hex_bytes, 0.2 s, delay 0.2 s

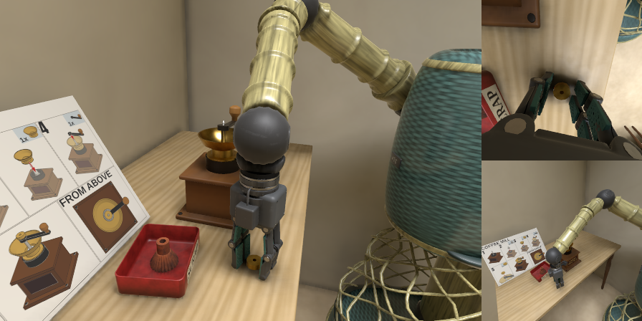R 37 368 422, 0 100 0, 87 -1 -49, 42. Camera 388, 1 39 92, 100 -3 0

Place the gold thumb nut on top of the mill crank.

7FF7FD7F98077F4800D9E
